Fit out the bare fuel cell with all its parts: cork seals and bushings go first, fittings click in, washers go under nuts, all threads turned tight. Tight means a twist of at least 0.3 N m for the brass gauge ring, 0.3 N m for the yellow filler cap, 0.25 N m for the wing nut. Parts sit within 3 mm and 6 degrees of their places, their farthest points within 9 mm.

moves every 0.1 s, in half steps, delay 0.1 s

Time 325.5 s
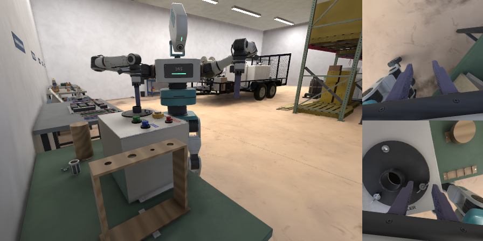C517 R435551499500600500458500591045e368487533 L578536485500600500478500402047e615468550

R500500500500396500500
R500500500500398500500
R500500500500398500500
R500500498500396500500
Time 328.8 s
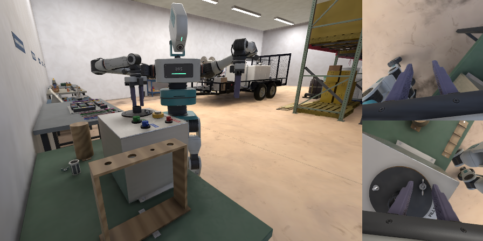C517 R435551499500600500559500581045e368492532 L578536485500600500478500402047e615468550

R500500500502500500460
hold
hold
hold
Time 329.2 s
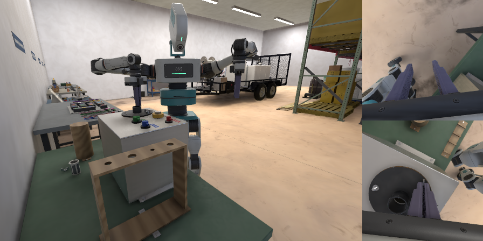C517 R435551500500600501559499581003e368492532 L578536485500600500478500402047e615468550

R500500500500504500500
R500500500500524500500
R500500500500548500500
R500500500500574500500
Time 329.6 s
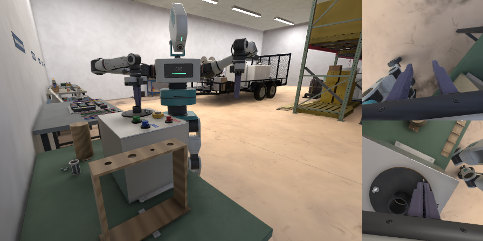C517 R435551500500600501568499573002e368492532 L578536485500600500478500402047e615468550

R500500498500594500500
R500500498500602500500e500494502
R500500498500604500500
R500500498500604500500
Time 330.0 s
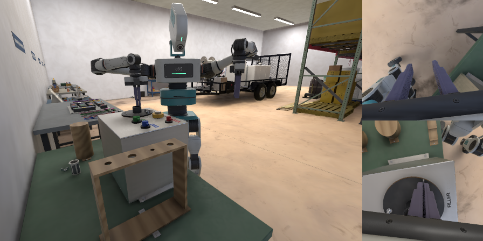C517 R435551500501600500599499512002e368491532 L578536485500600500478500402047e615468550

R500500498500604500500
R500500498500602500500e500492502
R498500498500602500500
R498500498500604500500
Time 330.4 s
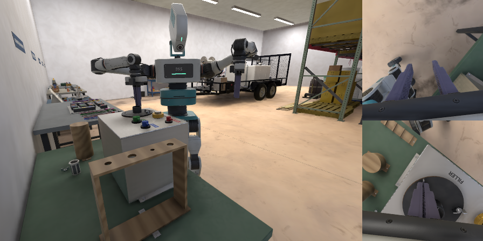C517 R436551500501600500580499440002e368490533 L578536485500600500478500402047e615468550

R498500498500604500500
R498500498500604500500
R498500498500604500500e502494500
R498500498500604500500
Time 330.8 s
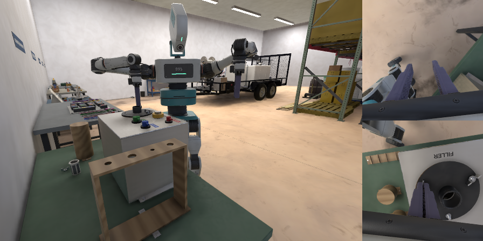C517 R436551499500600500514500401002e368490533 L578536485500600500478500402047e615468550

R498500498500602500500
R498500500500602500500e500492502
R498500500500604500500
R498500500500604500500
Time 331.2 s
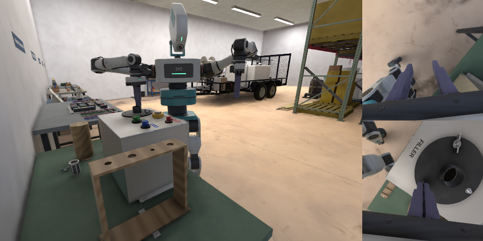C517 R436551499500600500441500419002e368489533 L578536485500600500478500402047e615468550

R498500500500604500500
R498500500500604500500
R498500500500604500500e504492500
R498500500500602500500
